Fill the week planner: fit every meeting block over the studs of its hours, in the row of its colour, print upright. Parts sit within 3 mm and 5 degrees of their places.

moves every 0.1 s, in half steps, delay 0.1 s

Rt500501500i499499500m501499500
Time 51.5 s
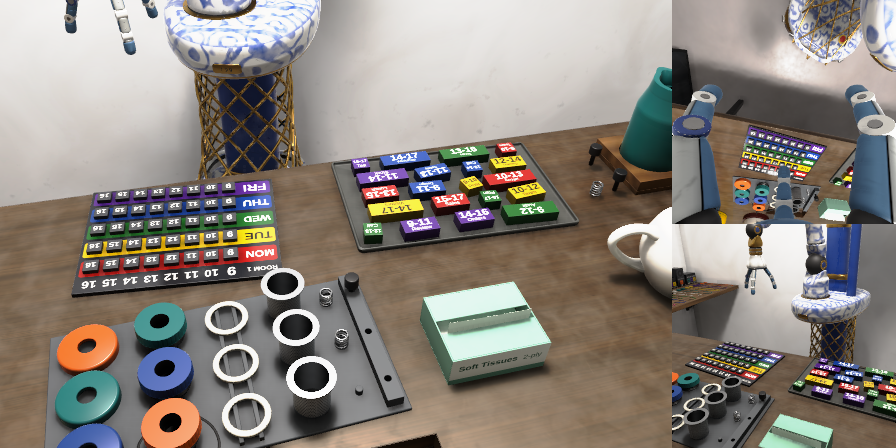C541 R408616516500600500600500496142t500418647i571541647m429541647e435513581

Rt500503500i495497501m505497501
Rt500521506i480488506m520488506
Rt500522506i480488505m520488505
Rt500520504i480488504m520488504
Rt500510501i479488501m521488501
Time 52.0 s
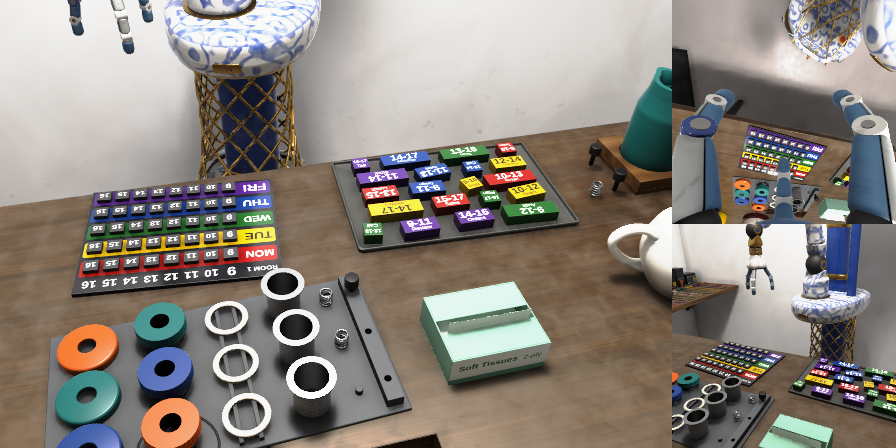C541 R408616516500600500600500496123t500430650i560534650m440534650e435513581

Rt500507500i479489500m521489500
Rt500507499i480489498m520489498
Rt500508498i486492497m514492497
Rt500510497i490494496m510494496
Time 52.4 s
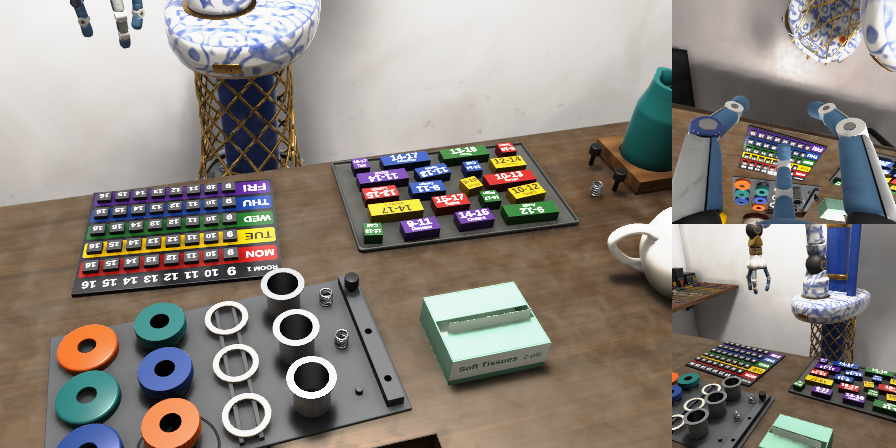C541 R408616516500600500600500496069t500447652i532519652m468519652e435513581

Rt500511496i493496496m507496496
Rt500511496i495497497m505497497
hold
hold
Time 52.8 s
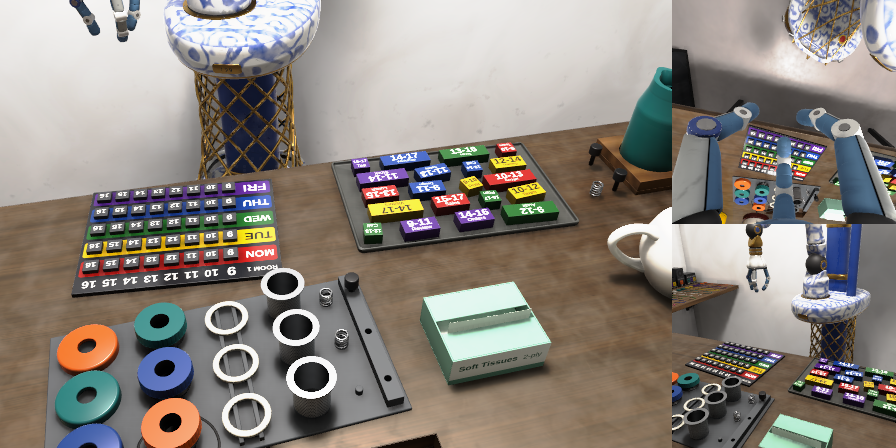C541 R408616516500600500600500496043t500461648i521512647m479512647e435513581

B503502500
B510509500
B520518500
B529525500
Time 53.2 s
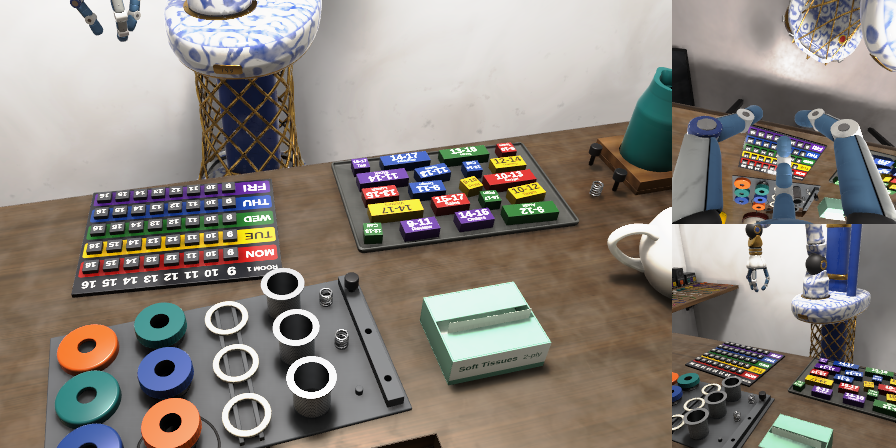C541 R409616514500600500600500496039t500464647i520512647m480512647e436513579

B535531501
B539535501
B541536500
B540535500
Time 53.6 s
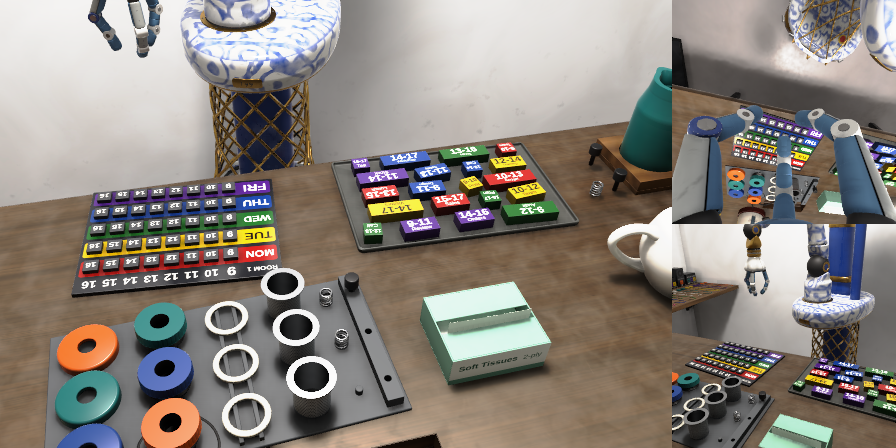C541 R422616498500600500600500496039t500464647i520512647m480512647e449513563

B536532501
B530527501
B522520500
B513511500
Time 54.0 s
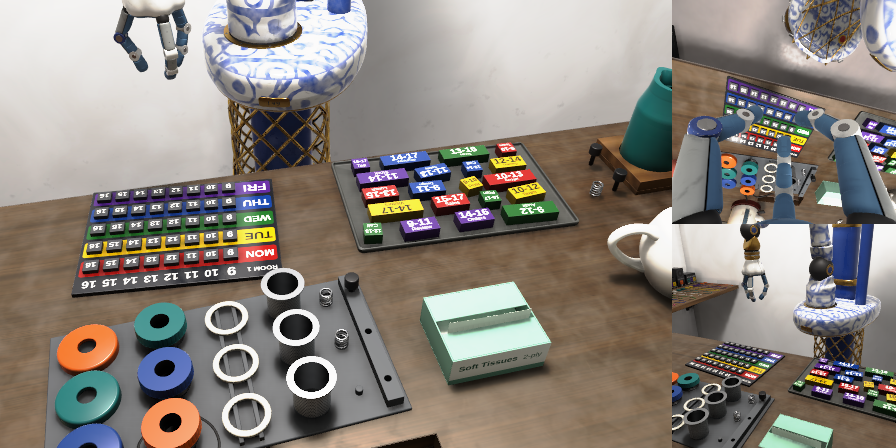C541 R436616481500600500600500496039t500464647i520512647m480512647e462513547

hold
hold
hold
hold
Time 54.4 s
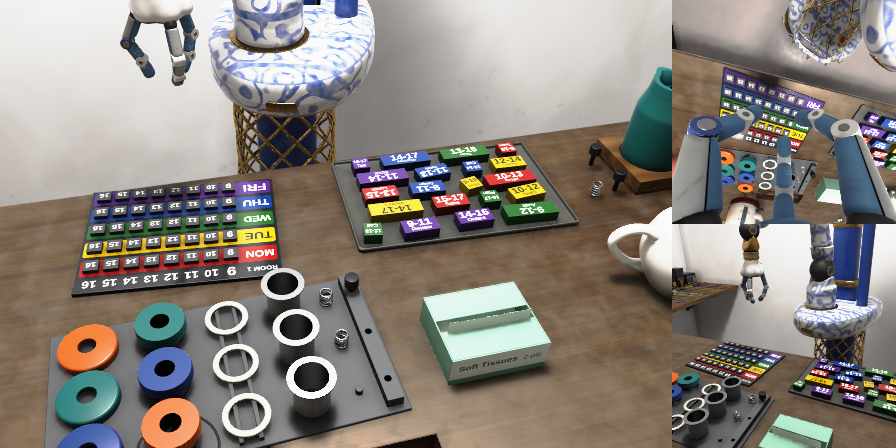C541 R438616478500600500600500496039t500464647i520512647m480512647e465513543

R507542498500496500500
R520580498500488500500
R553578493500466503500
R586560494498444503500
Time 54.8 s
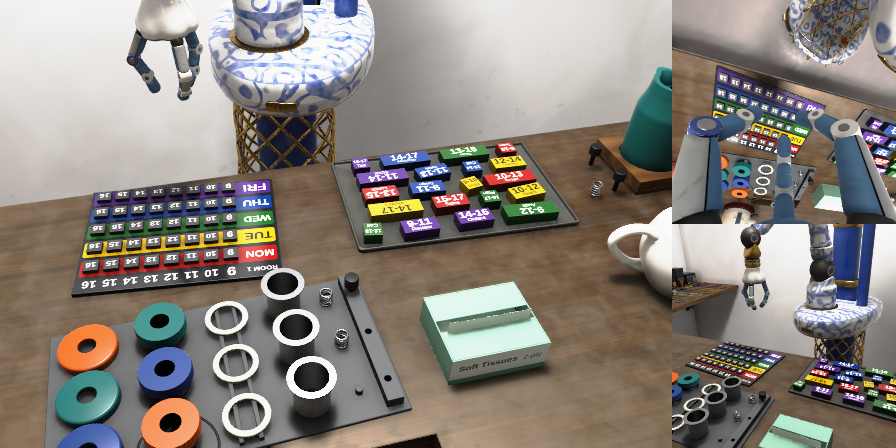C541 R439623478500600500600500499039t500464647i520512647m480512647e464514538

R614552497498426503500
R627552503498416503500
R633552512498410503500
R631552521496410502500
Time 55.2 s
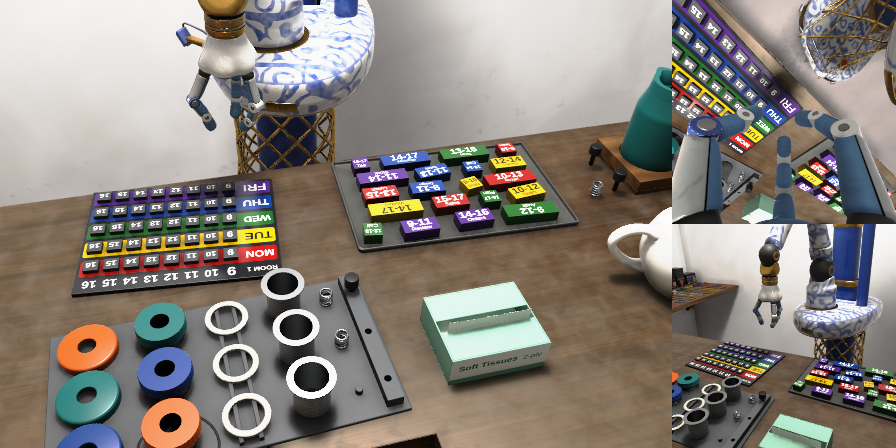C541 R464638476497600499586503552039t500464647i520512647m480512647e468516532

R628552531496410499500
R625550542496412499500
R617544548496416499500
R606538550496422499500
